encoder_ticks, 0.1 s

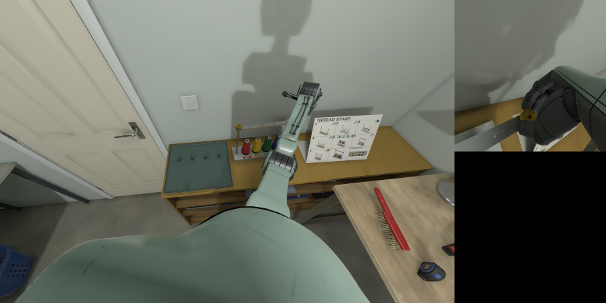R joints 4 52 65 -8 -81 12, 869 -63 283, 0 0 -100, 95 -30 0, 22, tips 22 33 148, 32 72 149, 9 77 150, -14 52 67. Torso joints 744. Base. Head 24 54. Camera 97 30 865, 54 24 -81, 41 -91 0
2092,2644,2782,1954,1131,2187,22,22,33,148,32,72,149,9,77,150,-14,52,67,744,0,0,2048,2322,2659

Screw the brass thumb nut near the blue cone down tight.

2094,2646,2780,1963,1131,2173,23,22,33,148,31,73,149,9,78,150,-14,52,67,744,0,0,2048,2322,2659
